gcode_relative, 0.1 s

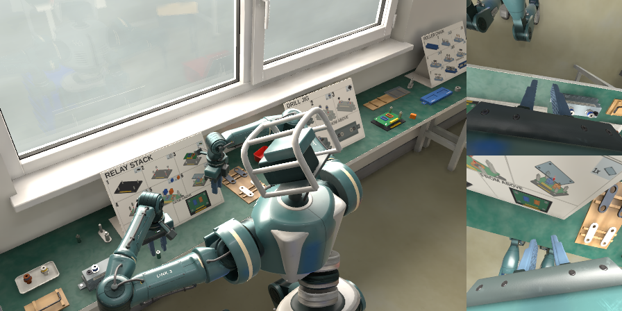R 423 -1 138, 0 0 -100, 50 -87 0, 28. L 302 321 131, 0 0 -100, 6 100 0, 28. Base. Camera -580 683 1229, 63 -48 -61, -61 -80 0

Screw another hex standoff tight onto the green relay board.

M100 (base) 0.1 11.8 0.0
